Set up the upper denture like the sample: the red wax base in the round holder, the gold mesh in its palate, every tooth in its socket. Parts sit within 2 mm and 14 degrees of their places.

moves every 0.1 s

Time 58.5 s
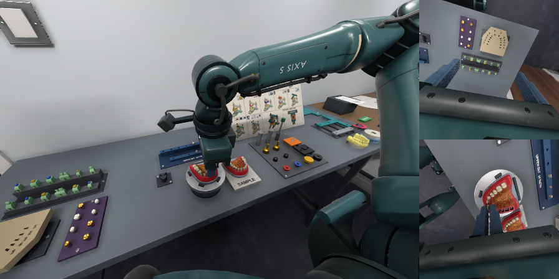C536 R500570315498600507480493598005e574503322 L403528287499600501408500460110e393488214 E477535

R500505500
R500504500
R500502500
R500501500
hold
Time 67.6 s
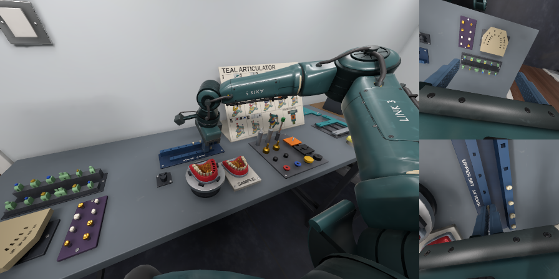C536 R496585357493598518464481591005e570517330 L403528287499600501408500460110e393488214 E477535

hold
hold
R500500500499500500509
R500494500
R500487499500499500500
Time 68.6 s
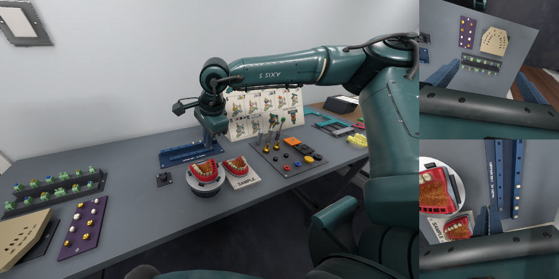C536 R498571344491598515448482583005e576512326 L403528287499600501408500460110e393488214 E477535

R509481447498478499500e516492488
R510489448498478499500e515497491
R510497452498479499500e512499493
R507505466498485499500
R503510481499492500500
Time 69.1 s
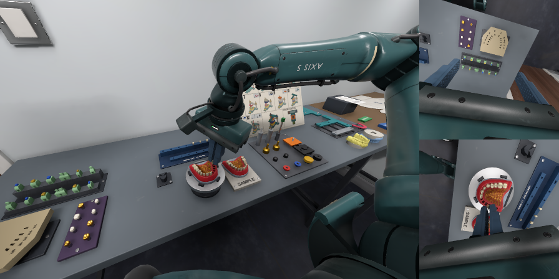C536 R503566320488599510421485560005e583510321 L403528287499600501408500460110e393488214 E477535

R501509493
R500505498
hold
hold
hold
R500503500
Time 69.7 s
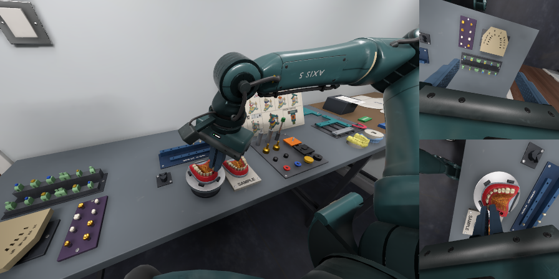C536 R503569318488599509420485558005e583511322 L403528287499600501408500460110e393488214 E477535

R500506500
R500507500
R500505500
R500503500
hold
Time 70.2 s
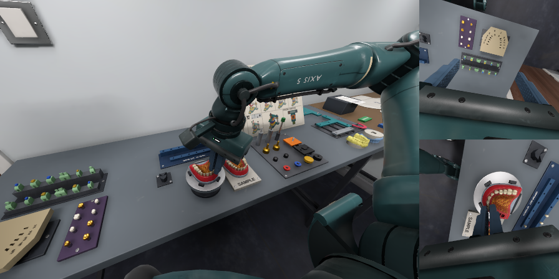C536 R503571318488599509420485558005e583512322 L403528287499600501408500460110e393488214 E477535

hold
hold
R499500500500500500510
R499500500500500500506
hold
hold
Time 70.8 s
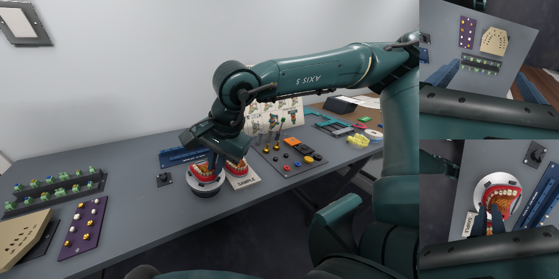C536 R503572318488599509420485558011e583512322 L403528287499600501408500460110e393488214 E477535

R500495500
R500485502500501500500
R500482513499505499500
R500489530497512498500
R500499545495517497500e493502505
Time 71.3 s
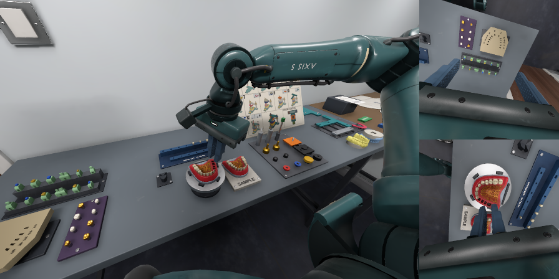C536 R502566327490599507427488567011e583511322 L403528287499600501408500460110e393488214 E477535

R500507551495520497500e489503507
R500514551496520497500e486505510
R499520550496520497500e483508512
R499524548497519497500
R499524543498517497500
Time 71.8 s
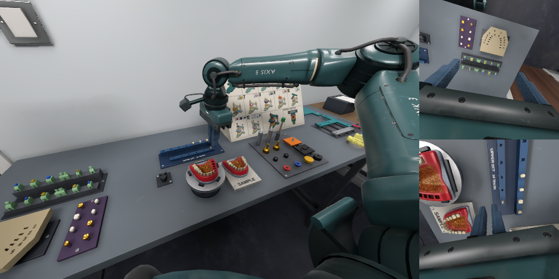C536 R502575352498600501454498589011e575514327 L403528287499600501408500460110e393488214 E477535

R500522533499512497500
R500520518499507498500
R500516507
R500509502
hold
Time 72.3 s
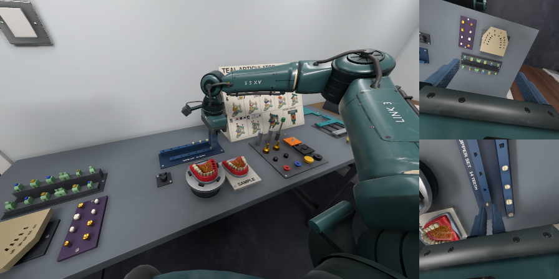C536 R502582359500600499463501593011e570518331 L403528287499600501408500460110e393488214 E477535

hold
hold
R499504500
R499508500
R500509499
R501507499500500500497
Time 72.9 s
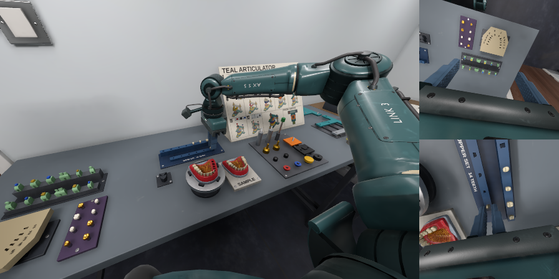C536 R502585359500600500462500593011e570519331 L403528287499600501408500460110e393488214 E477535

R500504500
hold
R500501500
R500500500
R500494500
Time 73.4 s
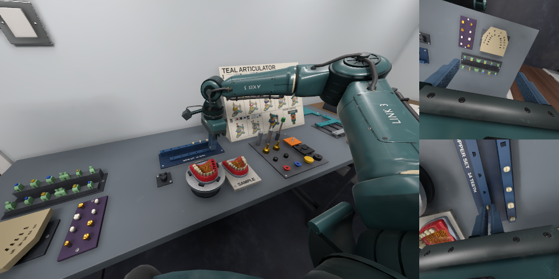C536 R502586359500600500463500593007e570520331 L403528287499600501408500460110e393488214 E477535

R500486498500499500500
R500477489500493500500e504488494
R501472479500485500500
R501471466500475500500
R501473455500467500500
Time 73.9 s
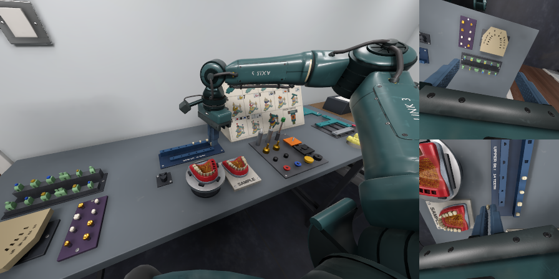C536 R502573349500600500439500579007e573515328 L403528287499600501408500460110e393488214 E477535

R501476449500462500500
R501480448500461500500e509491492
R501487449500462500500e506493494
R501495453499465500500e503495496
R500504467499475500500
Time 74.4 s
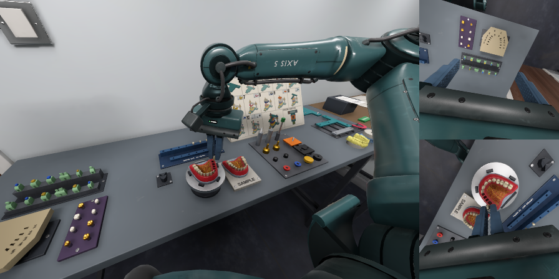C536 R503566323500600500403500526007e578511325 L403528287499600501408500460110e393488214 E477535

R500509482499487500500
R500509493499495500500
R500505498
hold
R500501500
hold
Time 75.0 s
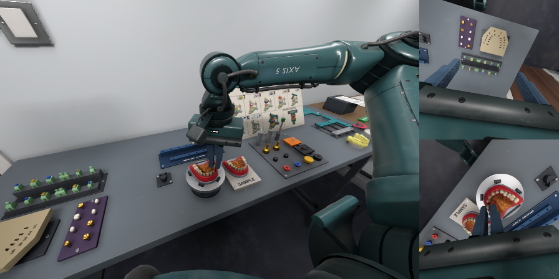C536 R503569320500600500402500518007e577512325 L403528287499600501408500460110e393488214 E477535

hold
R500501500501500502500
R500503500501500505500
R500504500501499506500
R500504501501499505500
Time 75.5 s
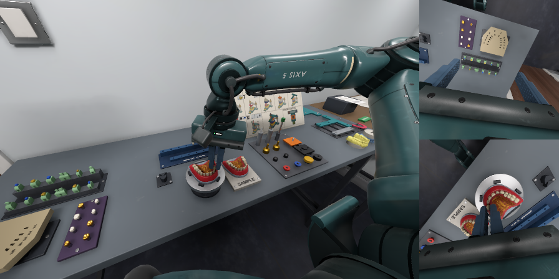C536 R503570320493600501402493518007e580514325 L403528287499600501408500460110e393488214 E477535

R499504501
R500504500
R500503500
hold
hold
hold
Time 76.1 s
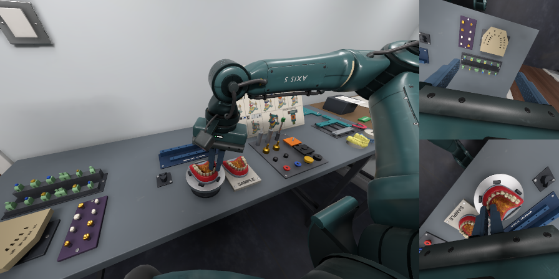C536 R503572321492600501402492517007e581515325 L403528287499600501408500460110e393488214 E477535

R500500500500500500506
hold
hold
hold
R500494501500501500500
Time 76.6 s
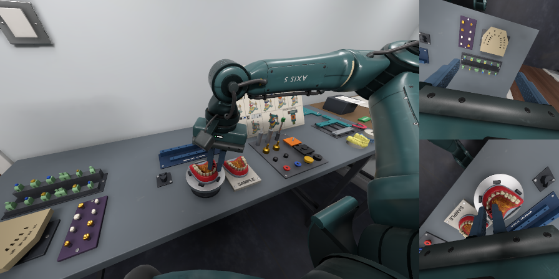C536 R503572321492600501402492517013e581515325 L403528287499600501408500460110e393488214 E477535

R499485502500502500500
R495482513499509500505
R487488530498520499500
R482498545497530498500e476493507
R479506551498534497500e470494509
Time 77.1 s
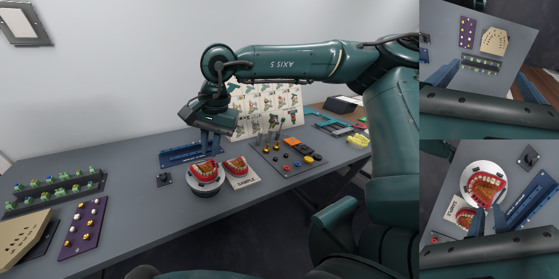C536 R498566332494600500410494542018e576512326 L403528287499600501408500460110e393488214 E477535

R479511552499535497500e468498510
R479515551499535498500e466503511
R480518550499534498500e465505510
R481519547499532498500
R485519537500525498500
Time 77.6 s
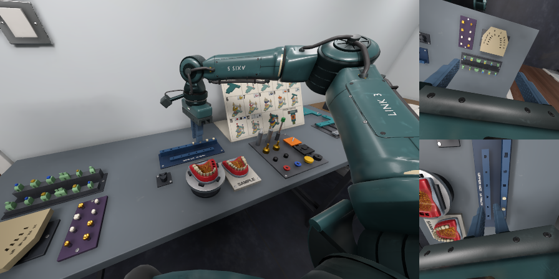C536 R488573357499600499450500587018e558514331 L403528287499600501408500460110e393488214 E477535

R492519521501515499500
R497515509501506500500
R499508503
R499503500
hold
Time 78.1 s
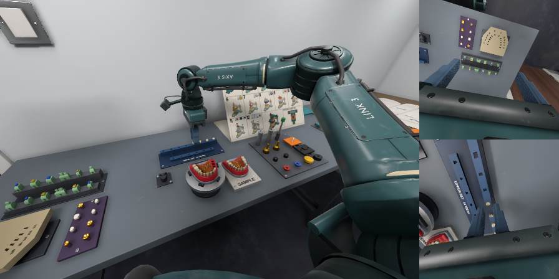C536 R486579363500600500463500593018e553517333 L403528287499600501408500460110e393488214 E477535

hold
hold
R500506501
R501511501500500500489
R501510501
hold
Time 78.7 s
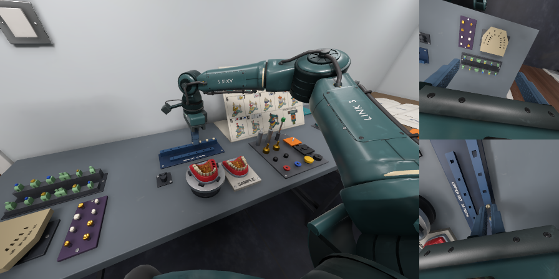C536 R486583363500600500463500593008e553518333 L403528287499600501408500460110e393488214 E477535

hold
R500500500
R500493500
R501484498500498500500
R505477486500488500500
R511476472500476500500
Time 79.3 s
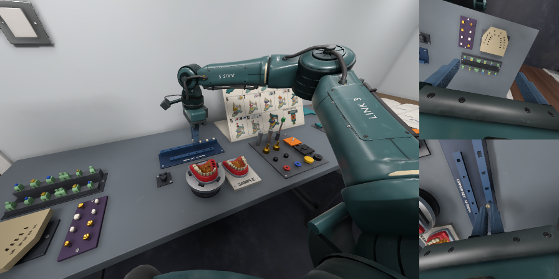C536 R486578363500600500460500592007e555516332 L403528287499600501408500460110e393488214 E477535

R517477460500466500500e528487491
R520480453500459500500e531489490
R521483449500456500500e530494490
R521485448500455500500e528498491
R521490449499457499500e525500492
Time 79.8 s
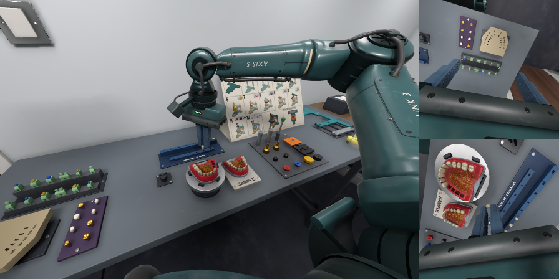C536 R496567337499600501408499540007e571512327 L403528287499600501408500460110e393488214 E477535

R519495454499460499500e520502494
R514504467499471499500e513504497
R508508481499483500500
R503508492499493500500
R500505497
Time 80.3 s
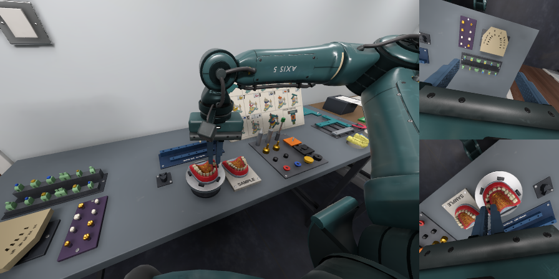C536 R503568323500600500400500496007e577513326 L403528287499600501408500460110e393488214 E477535

hold
R500501500
hold
hold
R500503500
R501505500
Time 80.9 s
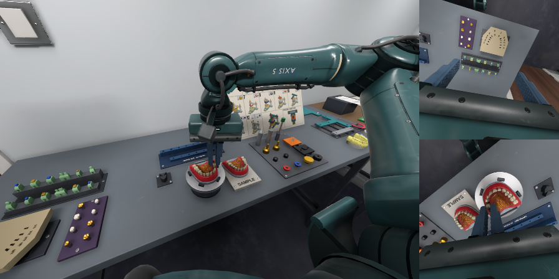C536 R503569323500600500400500496007e577514326 L403528287499600501408500460110e393488214 E477535

R501506500
R500505500
R499504500
R499503500
hold
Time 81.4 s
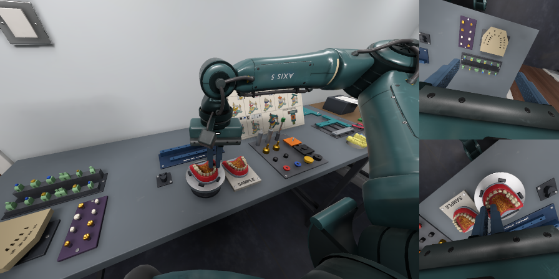C536 R503572323500600500400500496007e577515327 L403528287499600501408500460110e393488214 E477535

R500501500
hold
hold
R500501500500500500507
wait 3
R500494500
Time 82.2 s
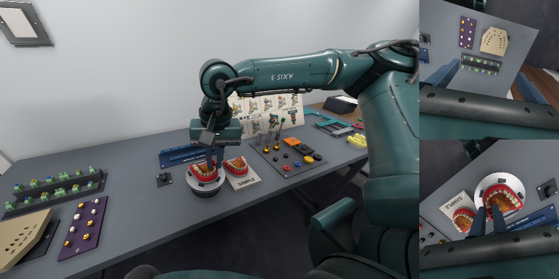C536 R503572323500600500400500496014e577515327 L403528287499600501408500460110e393488214 E477535

R500485502500501500500
R497482513500510500503
R492489531500525500500
R489499545500537500500e487496503
R488507551500542500500e483498505
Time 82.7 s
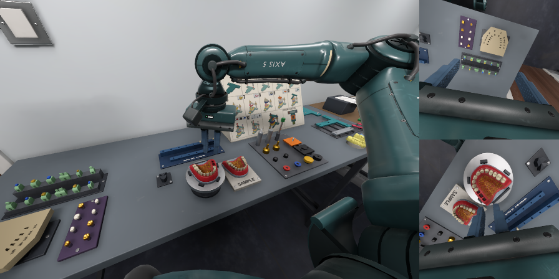C536 R500567333500600499404500527017e574513327 L403528287499600501408500460110e393488214 E477535

R488512553501543500500e480501507
R487515554501543500500e477504509
R488517552500542500500e475505509
R488517549500539500500
R491518537501530500500
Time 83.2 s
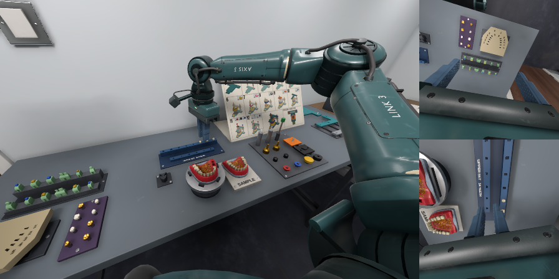C536 R494574360500600499448501585017e562515331 L403528287499600501408500460110e393488214 E477535

R495518521501518500500
R498515509501508500500
R500509503
hold
hold
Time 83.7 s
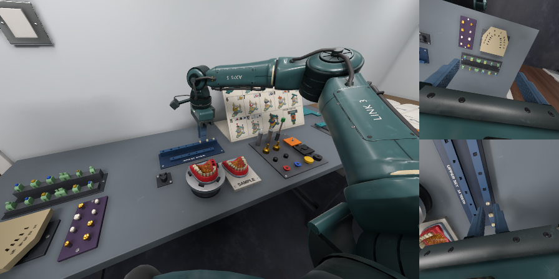C536 R492580366500600500463500593017e558517333 L403528287499600501408500460110e393488214 E477535

hold
R499504500
R499508500
R500509499
R500506500500500500490
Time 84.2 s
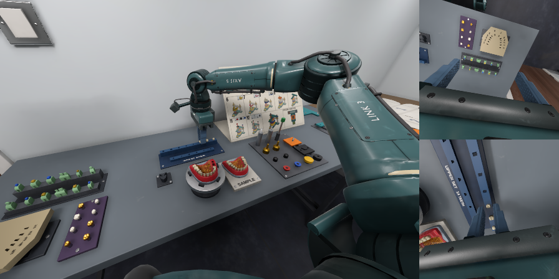C536 R492582366500600500463500593017e558518333 L403528287499600501408500460110e393488214 E477535

R500503500
hold
hold
R500499500
R500492500500500500497
R501483498500497500500
